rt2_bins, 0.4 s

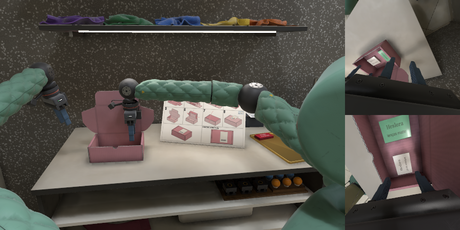R 894 87 98, 0 0 -100, 94 -34 0, 66. L 969 350 181, 9 -25 -96, 91 42 -3, 40. Base. Camera -30 325 505, 86 -41 -32, -43 -90 0

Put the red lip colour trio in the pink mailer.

0 86 57 156 129 129 135 102 128 127 128 128 128 128 162 128 128 128
